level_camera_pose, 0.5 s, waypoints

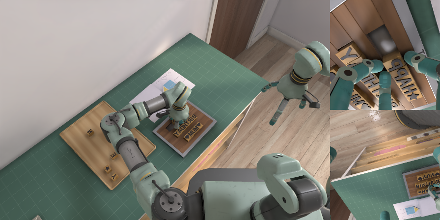R 422 739 499, 0 100 0, -100 0 1, 142, tips 0 -82 147, 71 41 147, -71 41 147. L 71 1014 582, 3 100 1, -74 1 67, 26, tips 0 40 147, 10 -6 147, -10 -6 147. Base. Camera 1046, 1 84 54, 100 -1 0
R605685375500600500400500501142t500500500i500500500m500500500 L518753395503600501426501567026t500500500i500500500m500500500 B500500500

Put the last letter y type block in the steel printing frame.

L518742395503600502426501567026
